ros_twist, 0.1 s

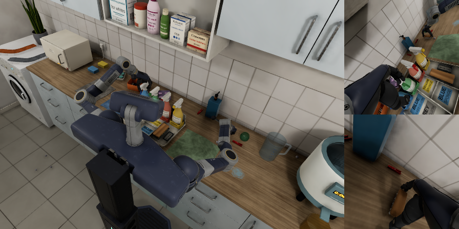R 737 -189 35, 0 0 -100, 99 -14 0, 92, tips 15 -6 125, 24 102 126, 6 101 125, -10 40 65, -22 39 59. L 504 361 313, 1 0 -100, -86 50 -1, 38, tips 15 -20 125, 24 -73 126, 7 -73 125, -10 -40 66, -21 -39 59. Base. Camera -352 -398 1197, 61 38 -70, 58 -81 7

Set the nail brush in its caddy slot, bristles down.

right_twist: {linear: {x: -0.002, y: -0.003, z: 0.004}, angular: {x: 0.00, y: 0.00, z: 0.00}}
right_gripper: {position: 0.095}
right_thumb: {thumb_x: 0.000, thumb_y: 0.000, thumb_z: 0.000}
right_index: {index_x: 0.000, index_y: 0.000, index_z: 0.000}
right_middle: {middle_x: 0.000, middle_y: 0.000, middle_z: 0.000}
right_ring: {ring_x: 0.000, ring_y: 0.000, ring_z: 0.000}
right_little: {little_x: 0.000, little_y: 0.000, little_z: 0.000}
left_twist: {linear: {x: 0.000, y: 0.000, z: 0.000}, angular: {x: 0.00, y: 0.00, z: 0.00}}
left_gripper: {position: 0.038}
left_thumb: {thumb_x: 0.000, thumb_y: 0.000, thumb_z: 0.000}
left_index: {index_x: 0.000, index_y: 0.000, index_z: 0.000}
left_middle: {middle_x: 0.000, middle_y: 0.000, middle_z: 0.000}
left_ring: {ring_x: 0.000, ring_y: 0.000, ring_z: 0.000}
left_little: {little_x: 0.000, little_y: 0.000, little_z: 0.000}
cmd_vel: {linear: {x: 0.000, y: 0.000}, angular: {z: 0.00}}
